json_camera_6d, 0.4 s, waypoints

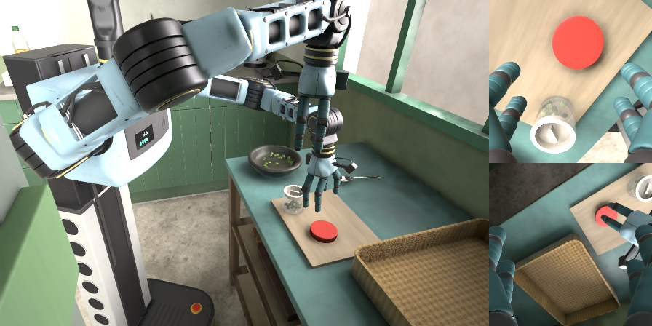R 134 -65 611, -2 87 50, 23 -48 85, 112, tips 19 -66 131, 19 66 131, -19 66 131, -19 -66 131. L 220 95 856, 8 90 44, -66 37 -65, 89, tips 19 53 131, 19 -53 131, -19 -53 131, -19 53 131. Base. Camera 633, 2 -87 -50
{"right": {"position": [0.134, -0.065, 0.611], "rotation": [-0.973, -0.135, 0.188, 0.230, -0.479, 0.847], "gripper": 0.112, "thumb": [0.019, -0.066, 0.131], "index": [0.019, 0.066, 0.131], "middle": [-0.019, 0.066, 0.131], "ring": [-0.019, -0.066, 0.131]}, "left": {"position": [0.220, 0.095, 0.856], "rotation": [0.747, 0.237, -0.621, -0.660, 0.374, -0.651], "gripper": 0.089, "thumb": [0.019, 0.053, 0.131], "index": [0.019, -0.053, 0.131], "middle": [-0.019, -0.053, 0.131], "ring": [-0.019, 0.053, 0.131]}, "base": [0.000, 0.000, 0.000]}

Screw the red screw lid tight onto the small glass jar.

{"right": {"position": [0.134, -0.065, 0.611], "rotation": [-0.973, -0.136, 0.188, 0.230, -0.480, 0.847], "gripper": 0.112, "thumb": [0.019, -0.066, 0.131], "index": [0.019, 0.066, 0.131], "middle": [-0.019, 0.066, 0.131], "ring": [-0.019, -0.066, 0.131]}, "left": {"position": [0.232, 0.116, 0.842], "rotation": [0.695, 0.365, -0.619, -0.719, 0.333, -0.610], "gripper": 0.090, "thumb": [0.019, 0.052, 0.131], "index": [0.019, -0.053, 0.131], "middle": [-0.019, -0.053, 0.132], "ring": [-0.019, 0.053, 0.131]}, "base": [0.000, 0.000, 0.000]}
